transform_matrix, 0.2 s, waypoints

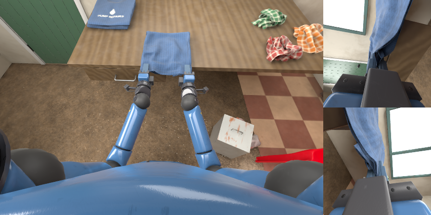R 641 -109 808, 100 0 -7, 7 0 100, 10. L 640 107 808, 100 1 -7, -7 0 -100, 10. Base. Camera 95 3 1374, 47 2 -88, 4 -100 0
right matrix: -0.001 0.066 0.998 0.641 1.000 0.003 0.001 -0.109 -0.003 0.998 -0.066 0.808; gripper: 0.010
left matrix: 0.007 -0.068 0.998 0.640 -1.000 -0.004 0.007 0.107 0.003 -0.998 -0.069 0.808; gripper: 0.010
base: 0.000 0.000 0.000

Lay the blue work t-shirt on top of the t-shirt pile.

right matrix: -0.001 0.067 0.998 0.641 1.000 0.002 0.001 -0.109 -0.002 0.998 -0.067 0.809; gripper: 0.006
left matrix: 0.008 -0.068 0.998 0.640 -1.000 -0.005 0.008 0.108 0.004 -0.998 -0.068 0.809; gripper: 0.005
